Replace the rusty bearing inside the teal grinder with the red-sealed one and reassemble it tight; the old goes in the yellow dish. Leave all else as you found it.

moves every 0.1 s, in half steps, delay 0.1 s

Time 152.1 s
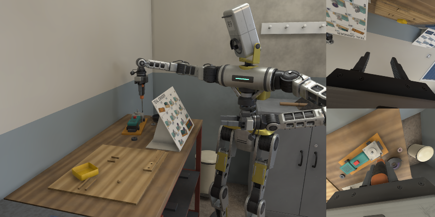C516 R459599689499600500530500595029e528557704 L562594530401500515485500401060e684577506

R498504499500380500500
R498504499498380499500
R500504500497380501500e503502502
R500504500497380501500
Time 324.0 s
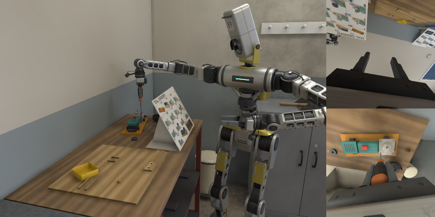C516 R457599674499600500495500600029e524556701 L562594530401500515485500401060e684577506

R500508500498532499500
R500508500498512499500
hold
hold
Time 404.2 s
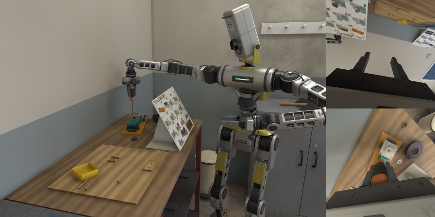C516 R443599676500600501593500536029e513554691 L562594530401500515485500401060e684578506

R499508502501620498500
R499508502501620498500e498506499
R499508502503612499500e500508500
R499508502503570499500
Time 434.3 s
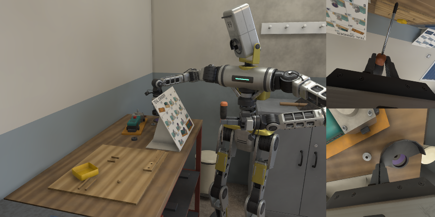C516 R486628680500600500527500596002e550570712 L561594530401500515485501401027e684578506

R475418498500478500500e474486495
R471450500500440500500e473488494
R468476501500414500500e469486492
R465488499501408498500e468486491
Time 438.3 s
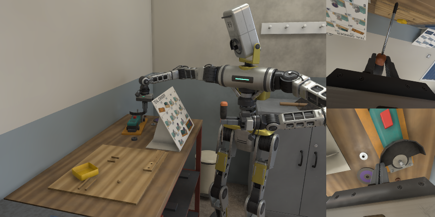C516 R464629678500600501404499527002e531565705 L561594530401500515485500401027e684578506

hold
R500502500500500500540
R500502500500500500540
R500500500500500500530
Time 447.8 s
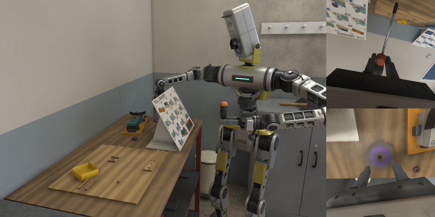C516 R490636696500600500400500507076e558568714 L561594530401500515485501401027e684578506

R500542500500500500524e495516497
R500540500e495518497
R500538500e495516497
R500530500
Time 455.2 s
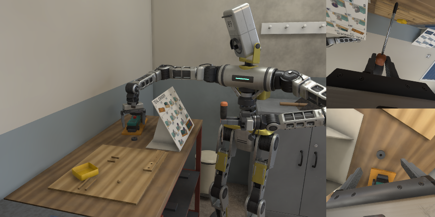C516 R453630604500600500409500458110e496559659 L561594530401500515485501401027e684578506

R500520500
R500506500
R500500500
hold
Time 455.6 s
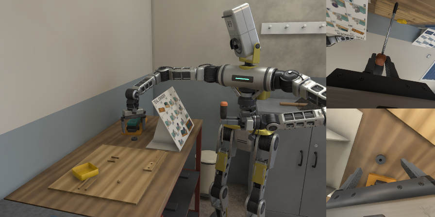C516 R453635604500600501410500456110e496560659 L561594530401500515485500401027e684578506

R500504500499502502460
R500518500499510502460
R502534501498516499460
R500546500498514499477
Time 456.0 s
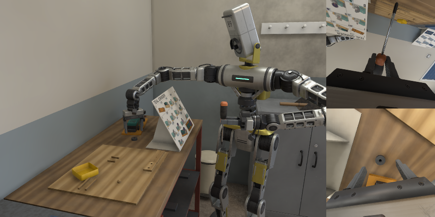C516 R453637604500600500408500460059e496561658 L561594530401500515485500401027e684578506

R500548500500510500500
R500540500
R500528500500502500500
R500514500
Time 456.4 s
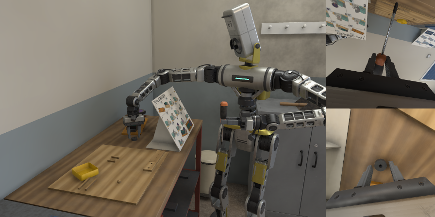C516 R453646604500600500406500466047e495564656 L561594530401500515485501401027e684578506

hold
hold
R500500500500500500460
R500500500500500500460
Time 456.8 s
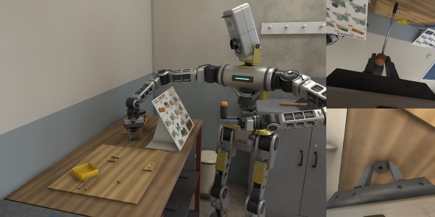C516 R453648604500600500406500466047e495564656 L561594530401500515485500401027e684578506

R500500500500500500460
R500500500500500500490
R500498500500500500490
R500488500500500500490
R500472500
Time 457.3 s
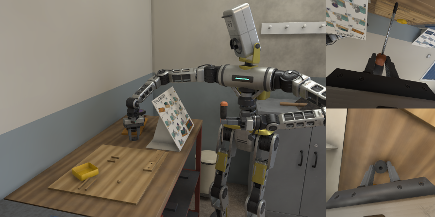C516 R453647604500600500406500466035e495564656 L561594530401500515485501401027e684578506

R500448500
R500426500
R501408510
R501400524
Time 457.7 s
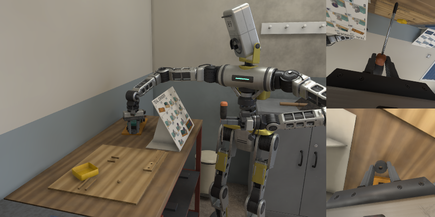C516 R453632605500600500406500466035e496560661 L561594530401500515485501401027e684578506

R498416554500484500500
R497444584500464500500
R496472608500454500500
R496490615501454498500
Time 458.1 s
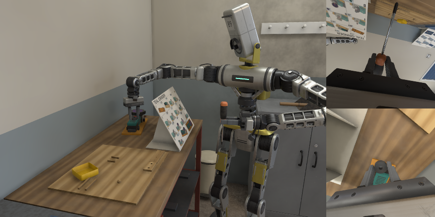C516 R453619621499600499415499447035e501557675 L561594530401500515485501401027e684578506

R497498618501454498500
R497500618500454500500
R497500618502456501500
R497502618502456501500e542512549
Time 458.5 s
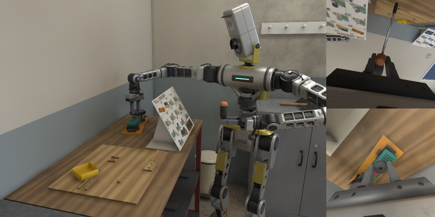C516 R452618647500600499438499422035e511559689 L561594530401500515485500401027e684578506

R497502618500454500500e542516545 Le499504502
R497500618500454500500e538514537
R498500609500458500500
R498502597503464499500
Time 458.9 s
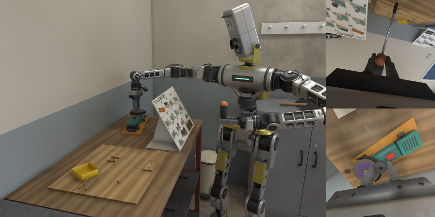C516 R451619672500600499466499406035e519561697 L561594530401500515485500401027e684578506

R497508570502474501500
R499518542502484501500
R500518519500492500500
hold
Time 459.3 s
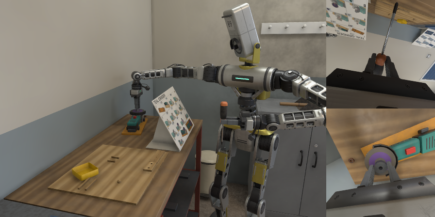C516 R451621682500600500479500402035e521561699 L561594530401500515485500401027e684578506

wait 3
R500500500
hold
R502504501503500499500
R502508501
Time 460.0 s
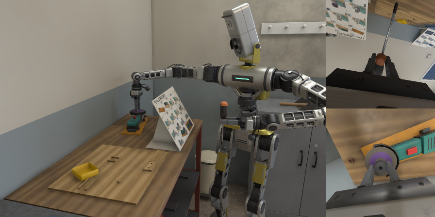C516 R451622682500600500480500402035e521561699 L561594530401500515485500401027e684578506

R501510498
R501510498
R500510500
hold
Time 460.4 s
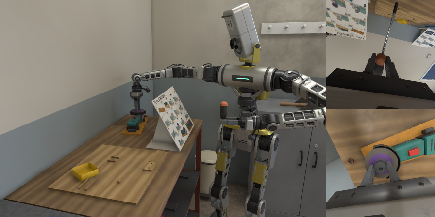C516 R451624682500600501480501402035e521561699 L561594530401500515485500401027e684578506

hold
R500502500500548500500
R500502500500596500500e498504499
R500502500500616500500
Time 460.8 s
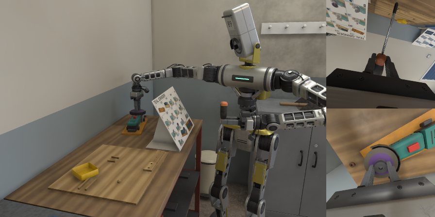C516 R451624682500600500448500415035e521561699 L561594530401500515485501401027e684578506

R500502500499618502500
R500502500500618500500e498502499
R498502499500618500500
R498502499499616502500
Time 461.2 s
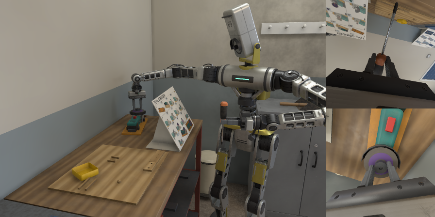C516 R451625682500600500401500485035e520562699 L561594530401500515485501401027e684578506

R500502500500616500500e498502499
R499502502500618500500
R499502502501618503500
R499502502502618501500e504504501
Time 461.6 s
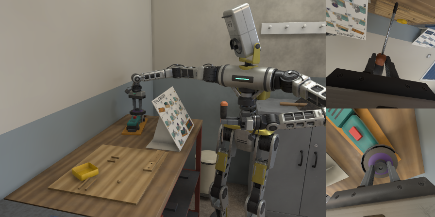C516 R451625682500600500425500566035e520561699 L561594530401500515485500401027e684578506

R499502502500618500500
R499502502500616500500
R499502502502616501500
R499502502502618501500e500506500
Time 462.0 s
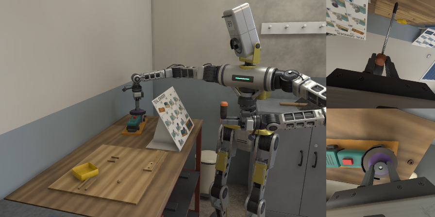C516 R451625682500600500491500600035e520561698 L562594530401500515485501401027e684578506

R499502502500618500500
R499502502502618501500
R499502502502618501500
R500502500500616500500e504504501
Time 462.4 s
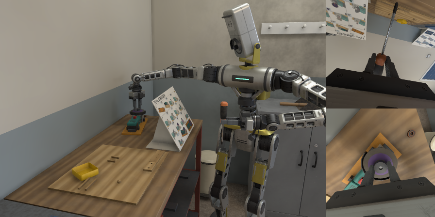C516 R451625682500600500571500570035e521562699 L561594530401500515485501401027e684578506

R500502500500616500500
R500502500500618500500
R500502500500618500500e500502500
R500502500500618500500
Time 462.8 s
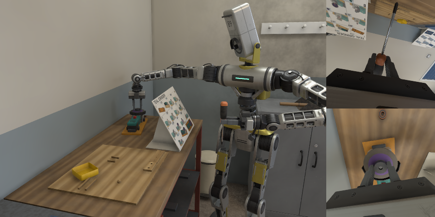C516 R451625682500600500598500480035e521562699 L561594530401500515485501401027e684578506

R500502500500608500500
R500502500500568500500
R500502500500526500500
hold
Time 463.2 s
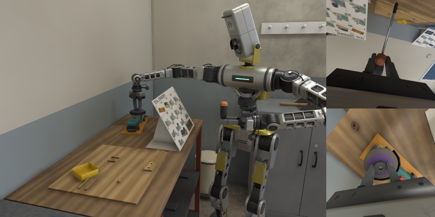C516 R451625682500600500575500434035e521562699 L561594530401500515485500401027e684578506

hold
R500502500500498500510
hold
R500500500500492500500
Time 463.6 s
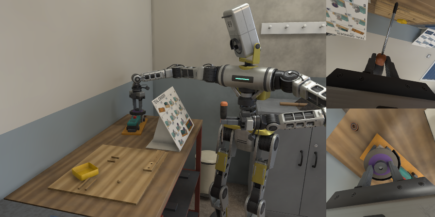C516 R451625682500600500575500434045e521562699 L561594530401500515485500401027e684578506

R500500500500452500500e498504499
R498500499500408500500
R498500499500388500500
R500500500500384500500e500502500
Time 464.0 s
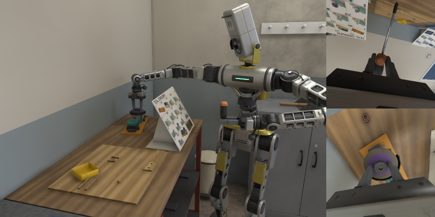C516 R451625682500600500599500484045e520561699 L561594530401500515485500401027e684578506

R500500500500382500500
R500500500500382500500
R500500500500382500500e498502499
R500500500500384500500
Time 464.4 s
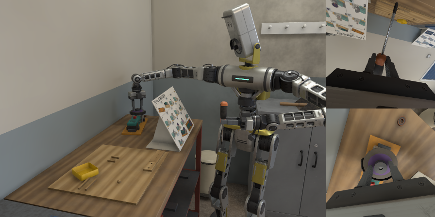C516 R451625682500600500582500557045e521561699 L561594530401500515485501401027e684578506

R500500500500384500500
R500500500500382500500e498504499
R500500500500382500500
R500500500500384500500
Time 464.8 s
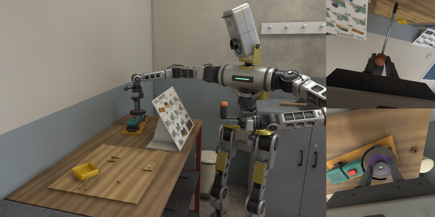C516 R451625682500600500509500600045e521562699 L561594530401500515485500401027e684578506

R500500500500384500500
R500500500500382500500e500502500
R500500500500382500500
R500500500500384500500
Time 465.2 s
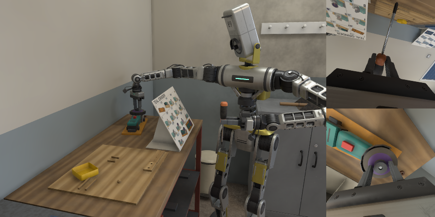C516 R451625682500600500422500563045e521562699 L561594530401500515485501401027e684578506

R500500500501384498500e501502498
R500500500501382498500
R500500500500382500500
R500500500500384500500
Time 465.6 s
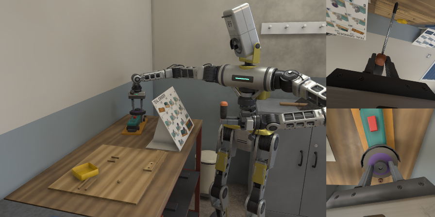C516 R451625682500600501402500481045e521561699 L561594530401500515485500401027e684578506

R500500500500384500500e500504500
R500500500501382498500
R500500500501382498500
R500500500500392500500e500502500
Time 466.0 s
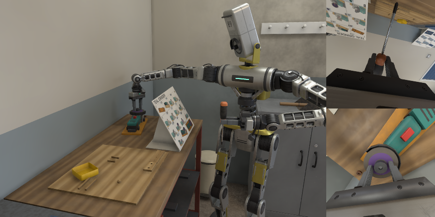C516 R451625682500600501452501412045e521561699 L561594530401500515485500401027e684578506

R500500500498432499500
hold
R500500500500496500500
hold
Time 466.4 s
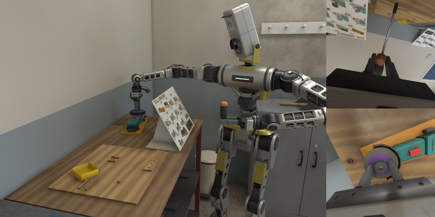C516 R451625682500600500480500402045e521562699 L561594530401500515485500401027e684578506

R500500500500500500460
R500500500500500500460
R500500500500500500460
R500500500500502500490
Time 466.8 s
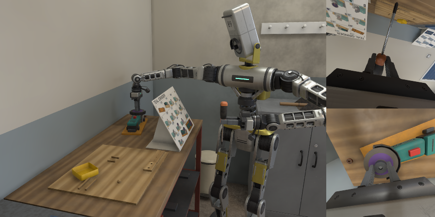C516 R451625682500600500480500402034e521562699 L561594530401500515485500401027e684578506

R500500500500510500490
R500498500500548500490
R500498500500592500500
R500498500500612500500e498502499
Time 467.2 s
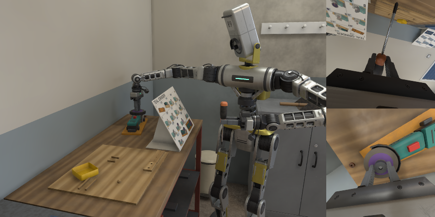C516 R451625682500600500448500415034e521561699 L561594530401500515485500401027e684578506

R500498500500616500500
R500498500500618500500
R500498500502618501500e500500500
R500498500502618501500
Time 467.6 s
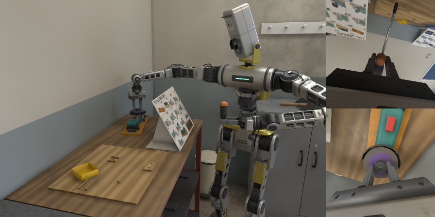C516 R451625682500600500403500475034e521561699 L561594530401500515485501401027e684578506

R500498500499618502500e502504501
R500498500499616502500
R500498500500616500500
R500498500500618500500e498504499
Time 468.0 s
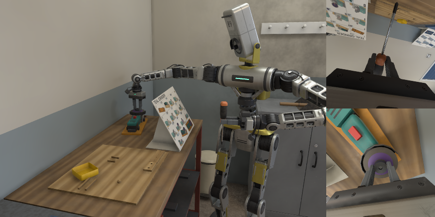C516 R451625682500600500425500566034e521561699 L561594530401500515485500401027e684578506

R500498500500618500500
R500498500502618501500
R499498502502616501500e498500499
R500498500500616500500
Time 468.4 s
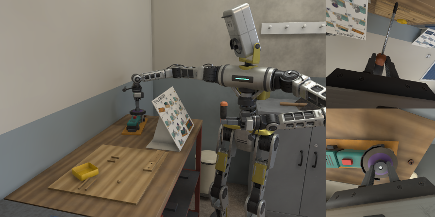C516 R451625682500600500502500600033e521562699 L561594530401500515485500401027e684578506

R499498502502618501500
R499498502502618501500e500500500
R499498502502618501500
R499498502502618501500e504504501
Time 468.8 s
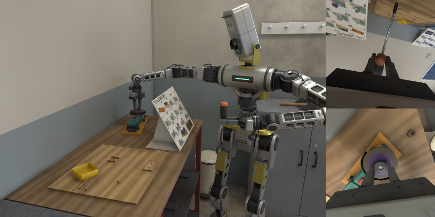C516 R451625682500600500578500562033e521562699 L561594530401500515485501401027e685578506

R499498502502616501500
R499498502502616501500
R499498502502618501500e500502500
R499498502502618501500
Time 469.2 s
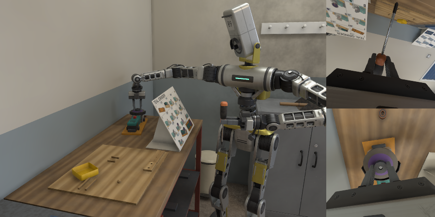C516 R451625682500600500598500480033e521562699 L561594530401500515485501401027e684578506

R499498502502610501500
R499498502500568500500
R499498502500526500500
hold
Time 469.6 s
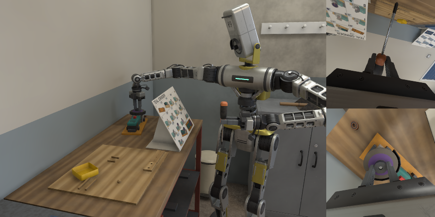C516 R451625682500600500575500434033e521562699 L561594530401500515485500401027e685578506

hold
R500498500502498501512
hold
hold
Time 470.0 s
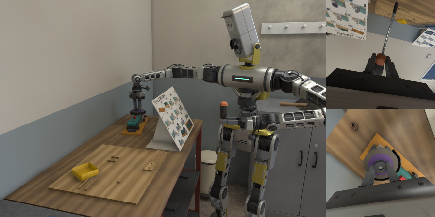C516 R451625682500600500575500433045e521562699 L561594530401500515485500401027e685578506

hold
R500500500500492500500
R500500500500452500500e498506499
R502500501500408500500
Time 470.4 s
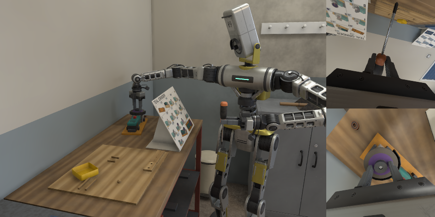C516 R451625682500600500584501445045e521562699 L561594530401500515485500401027e685578506

R502500501500388500500
R500500500501384498500e497500498
R498500499501382498500
R498500499500382500500
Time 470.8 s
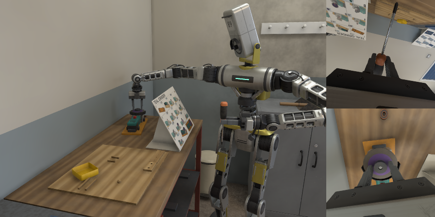C516 R451625682500600500596500527045e521562699 L561594530401500515485501401027e685578506

R500500500500384500500e500500500
R502500501500384500500
R499500502500382500500e500502500
R500500500500382500500
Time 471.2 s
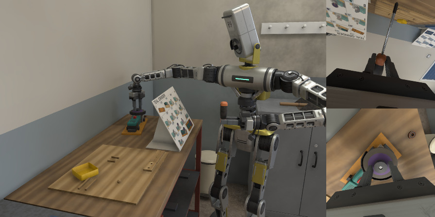C516 R451625682500600500541500591045e521562699 L561594530401500515485501401027e685578506

R500500500500384500500
R500500500500384500500e498502499
R500500500500382500500
R500500500500382500500
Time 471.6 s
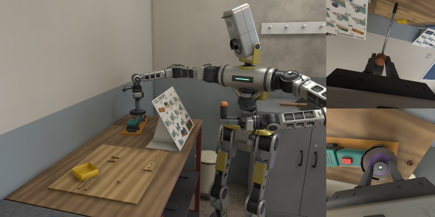C516 R451625682500600500467500594045e521562699 L561594530401500515485500401027e685578506

R502500501501384498500e503504499
R500500500501384498500
R498500499500384500500
R500500500500382500500
